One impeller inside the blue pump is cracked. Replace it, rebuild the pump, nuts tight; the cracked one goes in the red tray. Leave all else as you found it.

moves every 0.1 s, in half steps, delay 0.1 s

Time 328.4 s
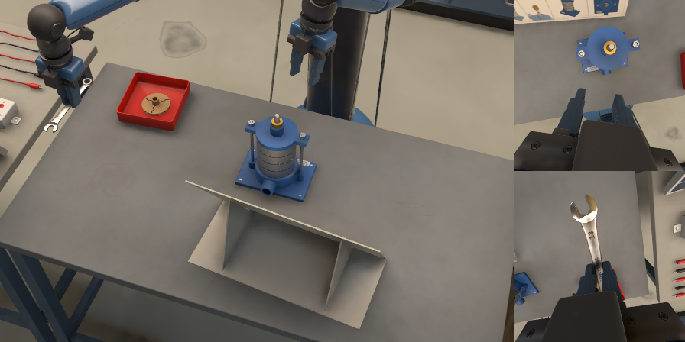C553 R389795523500600500409500541012e442737583 L521787535486598484422499562042e581767592

hold
hold
R500502502 L502502500
R500510502e500510500 L502510500e500510500
R500520500e500522500 L500522500e500522500
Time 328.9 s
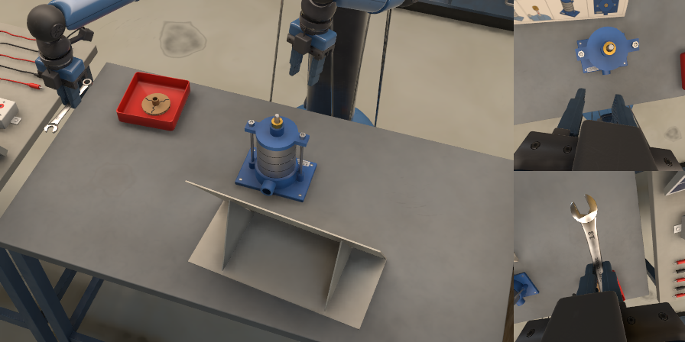C553 R389795523500600500409500541012e442738583 L521787534486598484422499562042e581768592

R500530500e500534500 L500532502e498534500
R500538500e500540500 L500540500e500540500
R500548500e500542500 L500548500e502542502
R500550500e500540500 L500550500e502542502
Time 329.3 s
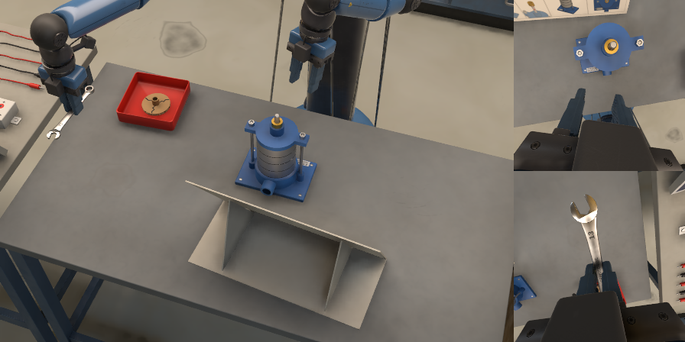C553 R389803523500600500409500541012e442746583 L521796535486598484422499562042e581776592

R500542500e500540500 L500542500e500540502
R502538500e500540500 L500538500e500540500
R502538500e500540500 L500538500e500540500
R502540502e500540500 L500540502e500540500
